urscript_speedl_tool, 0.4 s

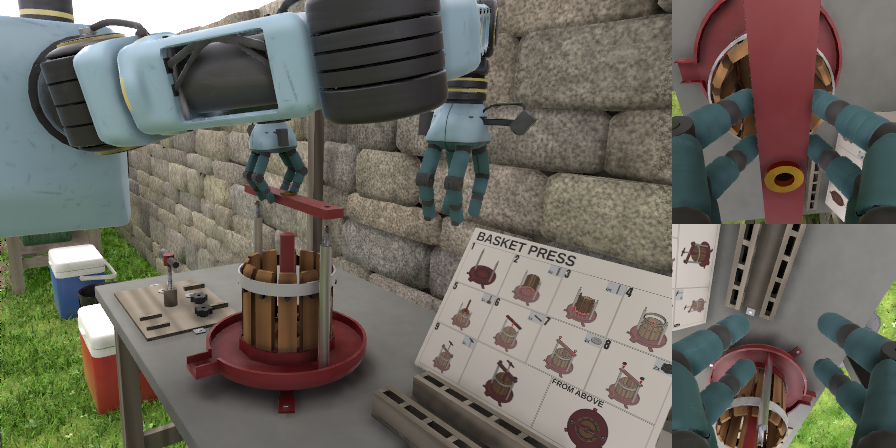R 156 122 646, 0 100 0, -58 0 -82, 44, tips 18 -30 131, 19 30 131, -19 30 131, -19 -29 131. L -108 159 956, 9 100 5, 82 -10 56, 29, tips 19 21 130, 19 -24 131, -19 -23 130, -19 22 131. Base. Camera 493, 1 22 98, 100 -3 0

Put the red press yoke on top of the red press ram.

speedl(in_tool([0.000, 0.000, 0.000, 0.00, 0.00, 0.00]), a=5) # right
rq_move(154) # right
set_thumb([0.000, 0.000, 0.000]) # right
set_index([0.000, 0.000, 0.000]) # right
set_middle([0.000, 0.000, 0.000]) # right
set_ring([0.000, 0.000, 0.000]) # right
speedl(in_tool([0.001, -0.005, 0.040, 0.01, -0.01, 0.01]), a=5) # left
rq_move(222) # left
set_thumb([-0.003, 0.000, 0.003]) # left
set_index([0.000, 0.001, -0.004]) # left
set_middle([0.000, 0.000, 0.000]) # left
set_ring([0.000, 0.000, 0.000]) # left
set_base([0.000, 0.000, 0.000])
